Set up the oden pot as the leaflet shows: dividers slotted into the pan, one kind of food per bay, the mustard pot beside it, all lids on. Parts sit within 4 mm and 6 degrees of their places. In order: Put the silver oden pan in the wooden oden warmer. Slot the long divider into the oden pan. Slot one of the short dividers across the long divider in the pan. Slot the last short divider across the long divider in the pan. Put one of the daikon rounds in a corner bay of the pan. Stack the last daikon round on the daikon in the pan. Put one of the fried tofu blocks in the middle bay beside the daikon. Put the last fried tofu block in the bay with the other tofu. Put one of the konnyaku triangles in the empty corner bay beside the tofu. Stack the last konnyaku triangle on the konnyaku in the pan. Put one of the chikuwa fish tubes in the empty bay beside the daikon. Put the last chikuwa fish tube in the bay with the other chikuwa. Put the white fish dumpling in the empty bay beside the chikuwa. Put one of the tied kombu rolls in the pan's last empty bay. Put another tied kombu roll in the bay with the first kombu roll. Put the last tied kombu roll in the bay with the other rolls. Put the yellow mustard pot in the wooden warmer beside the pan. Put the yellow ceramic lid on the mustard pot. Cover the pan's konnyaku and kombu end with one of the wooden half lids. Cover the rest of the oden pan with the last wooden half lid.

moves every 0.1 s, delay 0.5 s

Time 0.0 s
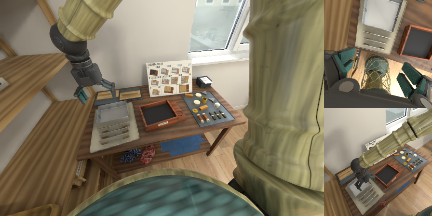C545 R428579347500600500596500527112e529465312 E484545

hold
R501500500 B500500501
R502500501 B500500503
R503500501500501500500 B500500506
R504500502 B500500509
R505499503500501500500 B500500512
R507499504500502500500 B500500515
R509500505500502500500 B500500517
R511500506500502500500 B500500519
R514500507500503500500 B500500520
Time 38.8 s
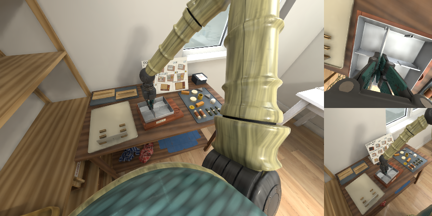C546 R478634387499600499592501540003e553486358 E467546

R498506499
R499506499501500500500
R499507499
R500508499
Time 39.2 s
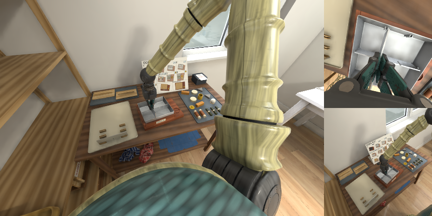C546 R479634387499600499592501540003e554486358 E467546

R500507499
R500506499
R500500500500500500500
hold
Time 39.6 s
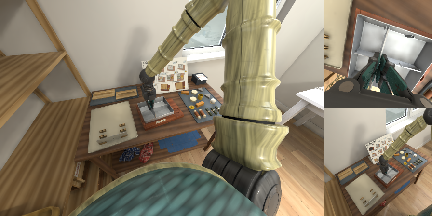C546 R478636387500600499591501540003e552487358 E467546

hold
R500499499
hold
hold
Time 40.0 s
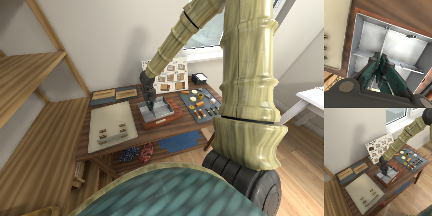C546 R478637387500600499591501540003e550487359 E467546

hold
hold
R500498499498500499500
R499498498496500497500
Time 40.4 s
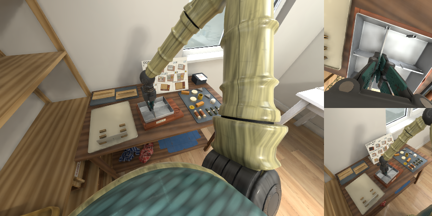C546 R478637387500600499591501540003e551487359 E467546

R499500498497500498500
R500502498
R500504498
R500506499
R500508499
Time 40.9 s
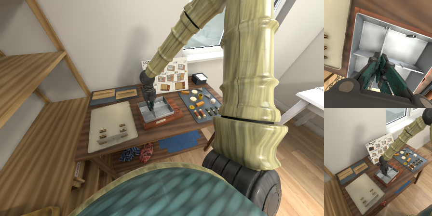C546 R478637387500600498591501540003e551488359 E467546

R500500500500500500500
R500500500499500500500
hold
R500500499500500500500
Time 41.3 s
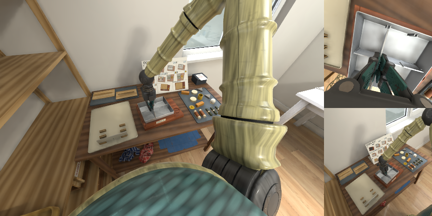C546 R478637387502600496592500540003e550488360 E467546

hold
hold
R499500500
R499499500
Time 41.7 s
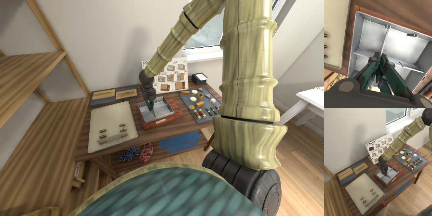C546 R478637387502600496591500540003e551488360 E467546

R500497499
R500496499501499501500
R499495499502499501500
R499495500503500501500
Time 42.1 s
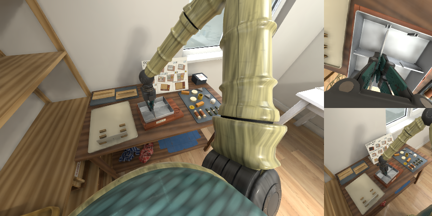C546 R478637387502600496592500540003e551488360 E467546

R499495500
R500495500502499501500
R500495500502499501500
R500496500502500501500
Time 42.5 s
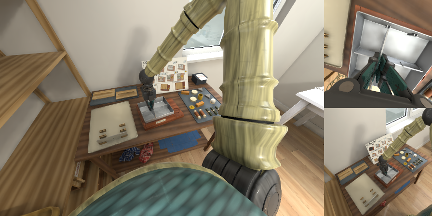C546 R478636386501600496591500541003e551488359 E467546

R501500500
R501502500
R500502500
R499501499
